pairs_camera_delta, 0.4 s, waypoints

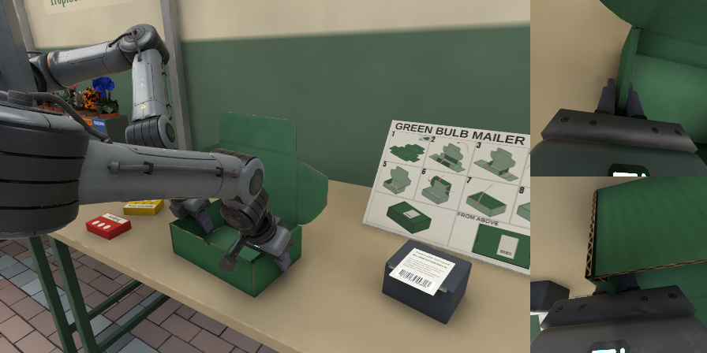R 33 184 694, 33 65 68, -79 -21 58, 13. L -160 129 844, 27 73 62, 79 20 -58, 17. Base. Camera 458, -3 -93 -37

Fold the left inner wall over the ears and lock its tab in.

R: position x=-3 y=+9 z=+3 rotation rx=+1.9 ry=-0.2 rz=-1.0 grip=-7 | L: position x=-6 y=+11 z=+9 rotation rx=+0.8 ry=+0.1 rz=+0.1 grip=-11 | base forward=+0 left=+0 turn_left=+0.0
